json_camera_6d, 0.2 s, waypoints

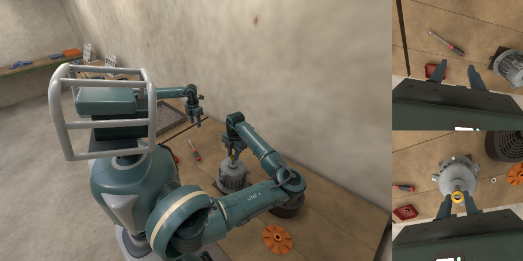R 178 121 851, 8 78 62, 64 43 -64, 29. L -3 -43 1057, 11 78 61, 64 41 -65, 50. Base. Camera 869, -10 -79 -61
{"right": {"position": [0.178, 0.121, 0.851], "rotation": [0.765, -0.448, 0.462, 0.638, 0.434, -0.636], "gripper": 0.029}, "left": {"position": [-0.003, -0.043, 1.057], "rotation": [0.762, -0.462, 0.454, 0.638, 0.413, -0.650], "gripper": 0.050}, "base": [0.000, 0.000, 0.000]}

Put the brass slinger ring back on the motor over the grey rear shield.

{"right": {"position": [0.179, 0.125, 0.856], "rotation": [0.765, -0.448, 0.462, 0.638, 0.434, -0.636], "gripper": 0.000}, "left": {"position": [-0.003, -0.043, 1.057], "rotation": [0.761, -0.462, 0.455, 0.639, 0.413, -0.649], "gripper": 0.050}, "base": [0.000, 0.000, 0.000]}
